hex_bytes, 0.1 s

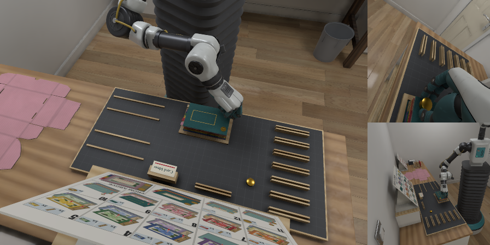R 133 649 450, 0 100 0, 86 0 -51, 15, tips 14 30 124, 24 60 125, 5 60 125, -10 41 57, -22 41 51. Base. Camera 725, -2 85 53, 100 3 0

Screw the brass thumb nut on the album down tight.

7F88067FE8067FDA69FE980C808804800800800800800800800800800800800800800800800
